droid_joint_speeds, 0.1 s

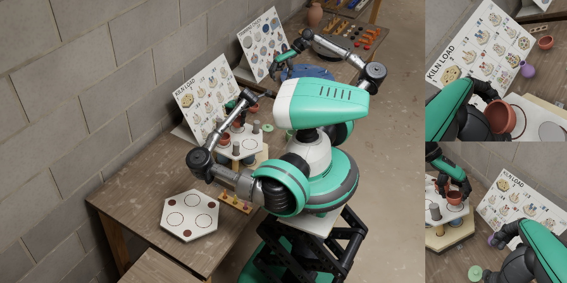R joints 69 111 -44 102 139 -79 -26, 375 -423 299, -17 30 -94, 86 50 0, 42, tips 15 18 125, 23 75 126, 6 75 125, -10 40 66, -21 39 59. L joints 93 7 -72 104 53 -91 60, 436 -152 214, 0 0 -100, -87 50 0, 50, tips 15 -12 124, 24 -76 125, 6 -77 125, -10 -43 56, -22 -42 51. Torso joints 187. Base. Camera -230 993 1322, 42 -60 -68, -82 -57 -1

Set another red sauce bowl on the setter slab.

[0.00, 0.00, 0.00, 0.00, 0.00, 0.00, 0.00, 0.56, 0.000, 0.000, 0.000, 0.000, 0.000, 0.000, 0.000, 0.000, 0.000, 0.000, 0.000, 0.000, 0.000, 0.000, 0.000, -0.06, 0.01, -0.05, 0.02, -0.06, 0.04, 0.02, 0.63, 0.000, 0.000, 0.000, 0.000, 0.000, 0.000, 0.000, 0.000, 0.000, 0.000, 0.000, 0.000, 0.000, 0.000, 0.000, 0.000, 0.000, 0.000, 0.00]
